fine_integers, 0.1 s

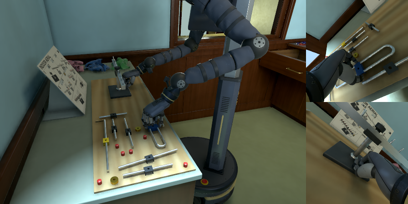R 473 165 791, 26 24 -93, 71 60 35, 0, tips 34 67 99, 20 42 63, 5 40 64, -10 37 58, -22 37 55. L 138 486 808, 0 0 -100, -78 -63 0, 26, tips 15 -18 124, 15 -74 125, 6 -44 74, -10 -41 66, -22 -39 60. Base. Camera -166 1140 1298, 37 -80 -46, -91 -42 -1
47336,16461,79062,12436,26897,5035,0,3412,6746,9904,2029,4241,6339,517,4014,6389,-979,3728,5842,-2206,3736,5450,13805,48586,80802,-28289,13587,7,2639,1464,-1760,12429,1474,-7432,12547,615,-4366,7436,-1019,-4058,6594,-2170,-3938,5975,0,0,0

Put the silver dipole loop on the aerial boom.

47367,16117,77565,12446,26841,4703,0,3298,6021,10574,2029,4175,6429,520,3991,6417,-983,3733,5835,-2165,3731,5516,13953,48667,80709,-28315,13590,34,1055,1564,-2760,12329,1574,-6532,12447,615,-4366,7136,-1019,-4058,6294,-2070,-3938,5775,-10,2,5
